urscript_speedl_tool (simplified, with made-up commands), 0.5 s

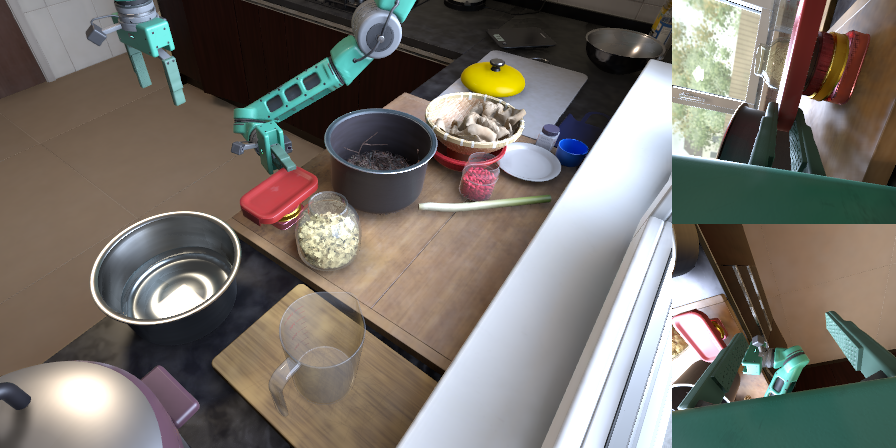R -355 431 805, 0 100 0, -78 0 63, 104. L -94 601 742, 51 1 -86, 0 100 1, 16. Base. Camera 1487, 0 71 70, 100 0 0

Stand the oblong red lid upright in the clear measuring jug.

right: speedl(in_tool([0.000, 0.000, 0.000, 0.00, 0.00, 0.00]), a=5)
right: rq_move(0)
left: speedl(in_tool([0.016, -0.217, 0.033, -0.04, 0.15, 0.52]), a=5)
left: rq_move(232)
set_base([0.000, 0.000, 0.000])
